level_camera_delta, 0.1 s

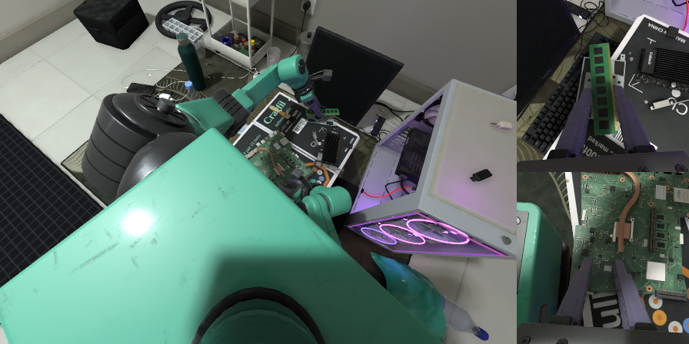R 94 636 198, -37 82 44, 77 0 64, 30. L 237 602 495, 59 81 1, 2 0 -100, 30. Camera 863, 0 93 36, 100 0 0

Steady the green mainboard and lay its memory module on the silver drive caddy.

R500503500500500500500 L501503502500499500498
